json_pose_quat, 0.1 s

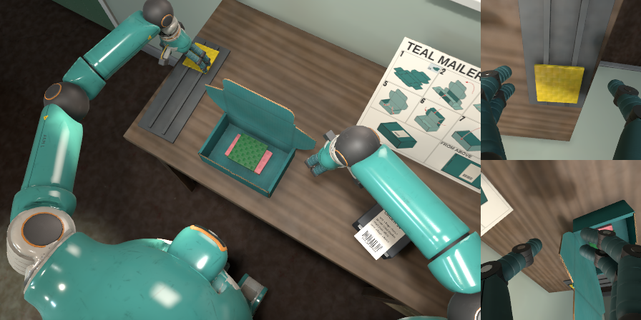R 486 -123 213, 20 18 -96, -90 42 -11, 45, tips 0 -31 145, 12 31 146, -12 30 147. L 597 379 92, 13 -1 -99, -8 100 -2, 114, tips 0 66 146, 12 -65 147, -12 -65 147. Base. Camera 180 -150 1042, 22 23 -95, 51 -85 -8
{"right": {"position": [0.486, -0.123, 0.213], "rotation": [0.136, -0.537, 0.832, 0.023], "gripper": 0.045, "thumb": [0.000, -0.031, 0.145], "index": [0.012, 0.031, 0.146], "middle": [-0.012, 0.030, 0.147]}, "left": {"position": [0.597, 0.379, 0.092], "rotation": [0.064, -0.041, 0.997, -0.005], "gripper": 0.114, "thumb": [0.000, 0.066, 0.146], "index": [0.012, -0.065, 0.147], "middle": [-0.012, -0.065, 0.147]}, "base": [0.000, 0.000, 0.000]}

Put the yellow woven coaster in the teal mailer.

{"right": {"position": [0.487, -0.122, 0.213], "rotation": [0.135, -0.537, 0.832, 0.024]}, "left": {"position": [0.598, 0.379, 0.092], "rotation": [0.062, -0.041, 0.997, -0.006], "middle": [-0.012, -0.064, 0.147]}, "base": [0.036, 0.000, 0.002]}
